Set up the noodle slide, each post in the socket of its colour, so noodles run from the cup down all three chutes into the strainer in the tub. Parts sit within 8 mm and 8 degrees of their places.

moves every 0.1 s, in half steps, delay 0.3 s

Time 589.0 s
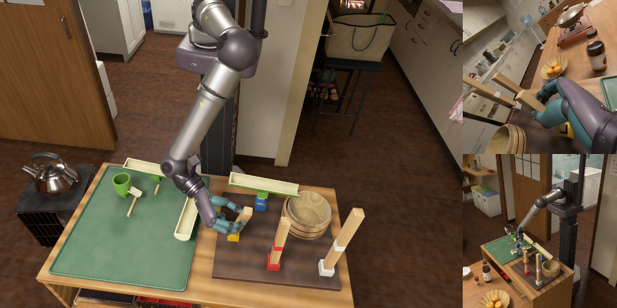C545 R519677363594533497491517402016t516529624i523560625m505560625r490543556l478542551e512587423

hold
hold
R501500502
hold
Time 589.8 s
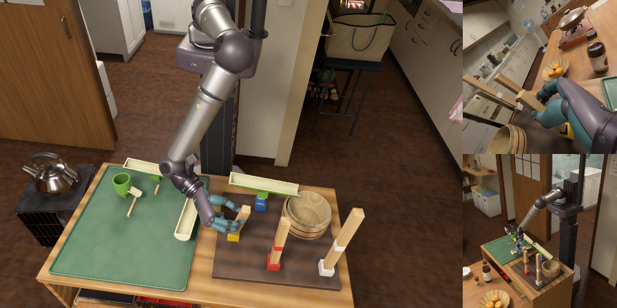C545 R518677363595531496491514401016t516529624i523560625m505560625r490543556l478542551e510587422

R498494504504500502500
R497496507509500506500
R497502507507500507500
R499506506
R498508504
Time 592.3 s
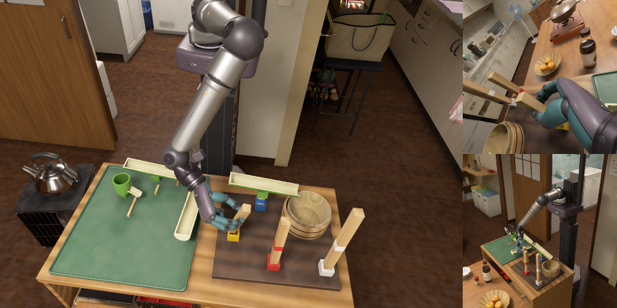C545 R518676364591542498486526404016t513530624i523560625m507562625r490543556l478542551e515580425

R500508500
R503506498
R504504495t506532486
R506500494
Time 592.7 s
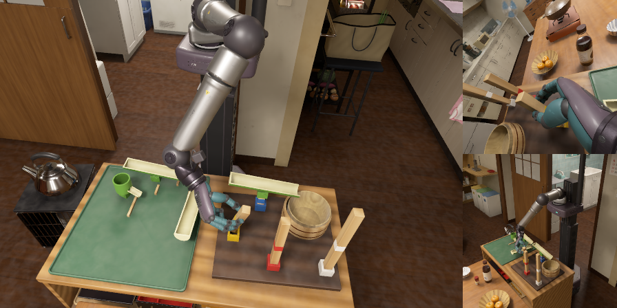C545 R518677364591542497483531406016t513530624i523560625m507562625r490543556l478542551e516579425

R506500494499500498500
R504500495495500496500
R500500500493500493500
R494500506490500492500
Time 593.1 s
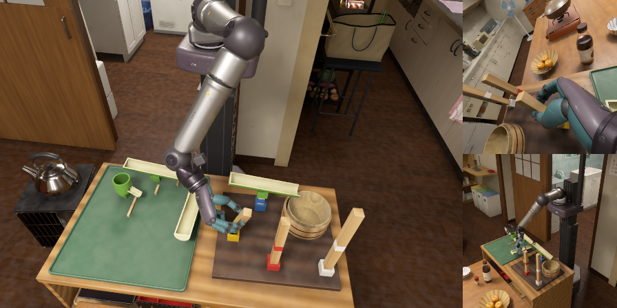C545 R518677363591542497483531407016t514530624i523560625m507561625r490543556l478542551e516580425

R490500511489500490500e490516495
R490498514486500490500t506533486
R488500515486500490500
R488500515488500489500
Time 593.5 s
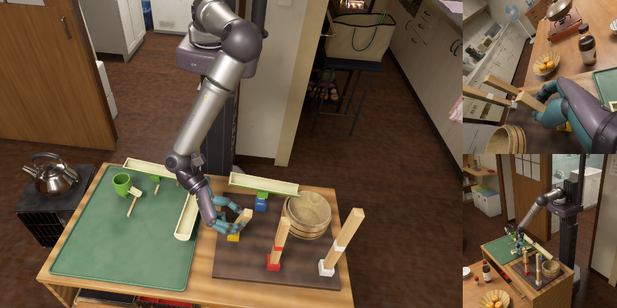C545 R519678363592538496484528405016t514530624i523560625m507561625r490543556l478542551e514581424

R488502515489500490500
R488502515489500490500
R488502515489500490500
R488504515489500490500
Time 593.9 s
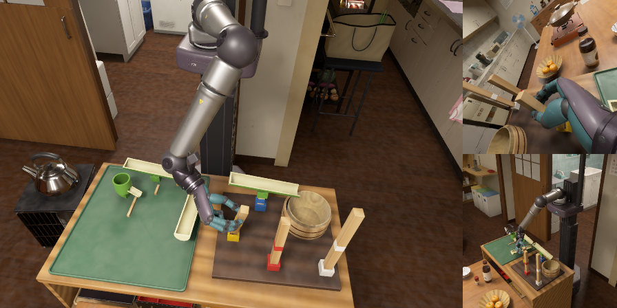C545 R517678364594532493485522404016t515530624i524560625m507561625r490543556l478542551e512584423

R491504515489500490500
R491508515492500491500
R490510514494500494500
R490512514495500496500
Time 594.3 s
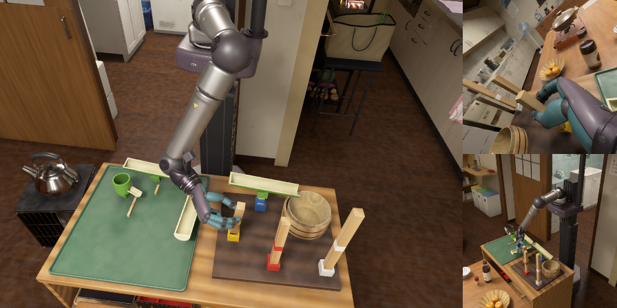C545 R515678366596527491486516402016t516530624i524560625m507561625r490543556l478542551e508587422

R491516513
R503498501503500501500
hold
hold
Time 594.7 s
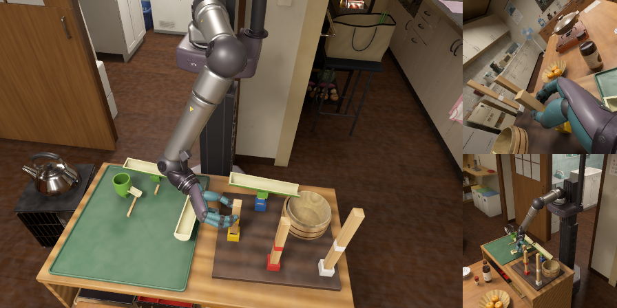C545 R514678368597522490487512402016t517530624i524560625m508561625r490543556l478542551e506590421

hold
R499498503500500500500
hold
R497498499502498499500
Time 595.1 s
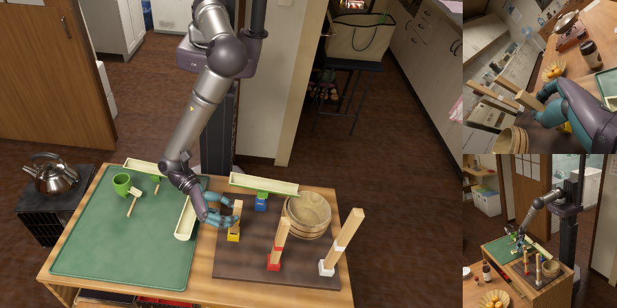C545 R514678367597523490487514402016t517530624i523560625m507561625r490543556l478542551e506589421

R498500494506496498500
R498500489509492499500
R497500488509492499500t502533486i498485494
R496500486509494499500
R496500486
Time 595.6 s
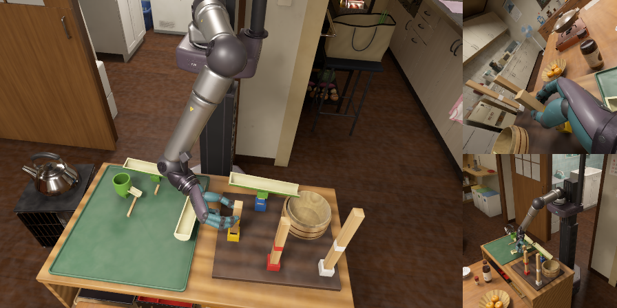C545 R515678367597523492488515402016t517530624i523560625m507561625r490543556l478542551e506589421

R497500488
R497502488499500498500
R497502495494500499500
R497500502489500498500
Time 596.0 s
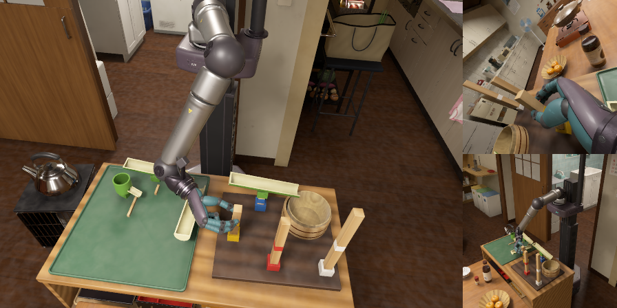C545 R514678364597523496491520402016t517530624i524560625m507561625r490543556l478542551e505590421

R498500511485500498500t500533486
R496500517485500498500
R497502518486500500500
R496502517487500499500
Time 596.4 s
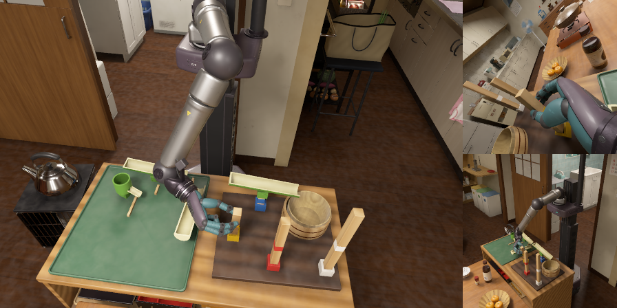C545 R514679363597522496492517402016t519530624i524561625m507560625r490543556l478542551e503592421

R498502515487500499500
R498504515489500498500t498533486m498485493
R498506515490500499500
R498508515493500500500
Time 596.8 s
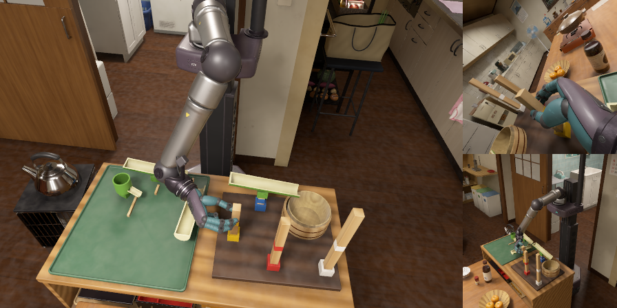C545 R514679366598521494492509401016t518530624i524561625m507560625r490543556l478542551e503593421

R499508513494500499500
R499510510e503520501
R500512507
R499512506
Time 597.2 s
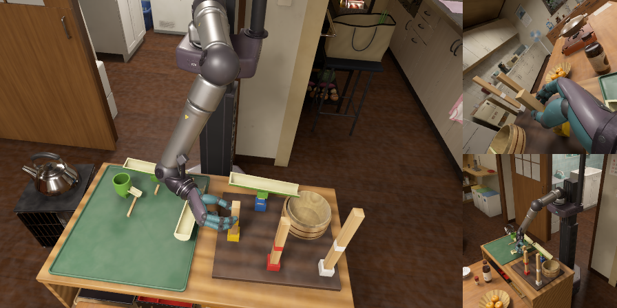C545 R513680368598521493492504400016t517530624i524561625m506561625r490543556l478542551e502595421

R498512504
R498514504
R498514504
R499512503
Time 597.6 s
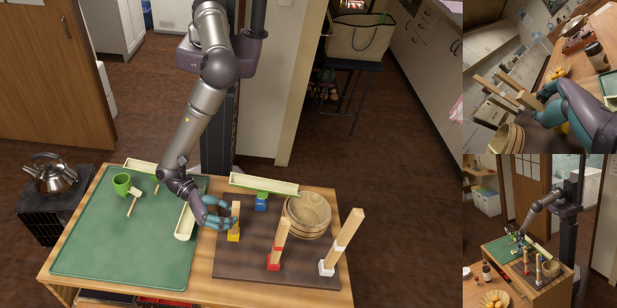C545 R514682369598520493492503400016t516530624i524561625m506561625r490543556l478542551e502598421

hold
R499502503
hold
hold
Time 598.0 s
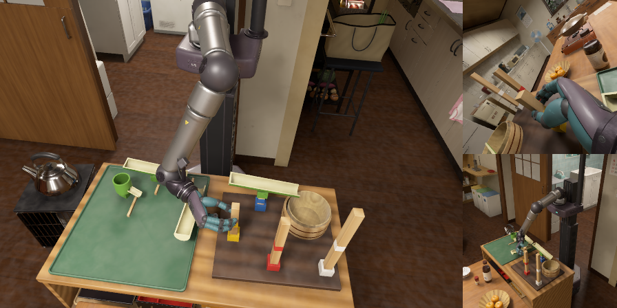C545 R514685369598520493492503400016t516530624i524560625m506561625r490543556l478542551e501600421

Rt500523492i498490497m500488495
Rt500507498i499497499m500496498
Rt500499500i500501500m500501500
Rt500497500i500503500m499503500
Rt499496500i500505500m499506500
Rt499483500i501518500m499519500r500499502l500498504
Rt499479500i500522500m500522500r500498506l500499503
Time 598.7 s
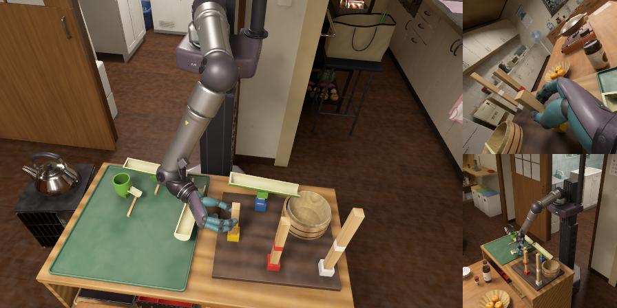C545 R514685369598520493492503400019t516528624i524562625m507562625r490543556l478542551e501600421

Rt500484500r500498504l500498506
Rt500493500m501507500r500497504
Rt500499500r500498503l501499504
Rr500499503
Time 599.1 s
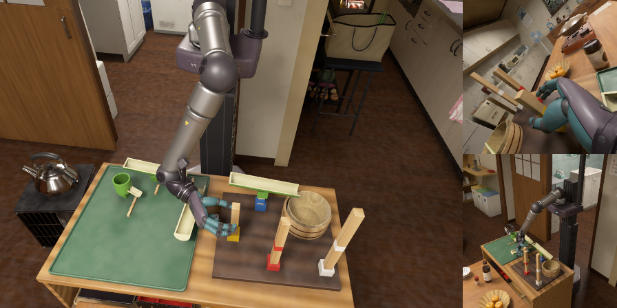C545 R514685369598520493492503400056t515511625i524581626m506582626r490541560l478540554e501600421

Rl501500502
Rr500500502
Rr500500502
R497498502r500501501
